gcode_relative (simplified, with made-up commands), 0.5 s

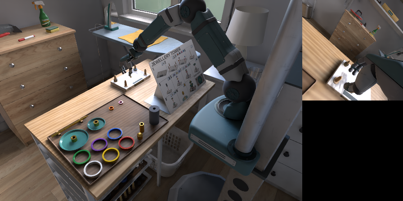R 705 32 939, 1 -1 -100, 100 5 1, 33, tips 15 23 124, 24 71 126, 6 71 125. Base. Camera -139 668 1534, 56 -56 -61, -71 -71 0

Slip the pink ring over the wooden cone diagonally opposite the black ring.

G91 G1 X-67.2 Y94.3 Z-24.0 A0.5 B0.2 C8.9 S33.2
